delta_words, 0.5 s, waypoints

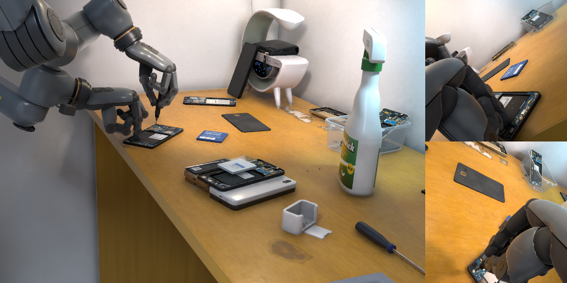R -111 313 1183, 0 100 1, 100 0 -6, 0, tips 17 39 123, 24 53 124, 6 56 125, -14 43 56. L -143 361 1089, 43 88 22, -77 48 -41, 0, tips 23 -44 81, 23 -39 120, 6 -44 75, -13 -40 67. Base. Camera 377, 1 32 95, 100 -4 0

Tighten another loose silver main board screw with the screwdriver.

R right 7 up 12 away 1 ccw 35t502516493i499492496m500490495r500500500 L down 7 away 2 tipleft 1t500500499i500502498m500500501r500500500 B500500500
